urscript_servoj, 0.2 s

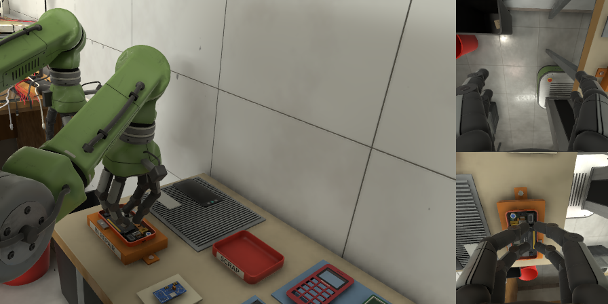R joints -29 -23 79 57 124 150 -30, 401 12 811, -7 7 -99, -100 1 7, 6, tips 18 -11 146, 18 11 147, -18 11 147, -18 -11 147. L joints 17 -38 94 55 57 -144 130, 421 299 826, 0 0 -100, 0 -100 0, 126, tips 18 74 147, 18 -74 147, -18 -74 147, -18 74 147. Torso joints 613. Base. Camera 103 -520 1205, 65 65 -40, 73 -67 10
servoj([-0.5148, -0.4091, 1.3765, 0.9941, 2.1624, 2.6249, -0.5199]) # right
rq_move(244) # right
set_thumb([0.018, -0.011, 0.146]) # right
set_index([0.018, 0.011, 0.147]) # right
set_middle([-0.018, 0.011, 0.147]) # right
set_ring([-0.018, -0.011, 0.147]) # right
servoj([0.2893, -0.6625, 1.6454, 0.9540, 0.9919, -2.5102, 2.2741]) # left
rq_move(0) # left
set_thumb([0.018, 0.074, 0.147]) # left
set_index([0.018, -0.074, 0.147]) # left
set_middle([-0.018, -0.074, 0.147]) # left
set_ring([-0.018, 0.074, 0.147]) # left
set_torso([0.613])
set_base([0.000, 0.000, 0.0000])

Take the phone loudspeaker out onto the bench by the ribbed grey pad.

servoj([-0.5147, -0.3942, 1.3086, 1.0278, 2.1990, 2.5795, -0.4847]) # right
rq_move(243) # right
set_index([0.018, 0.011, 0.146]) # right
set_middle([-0.018, 0.011, 0.146]) # right
set_ring([-0.018, -0.011, 0.146]) # right
set_base([0.000, 0.000, 0.0001])
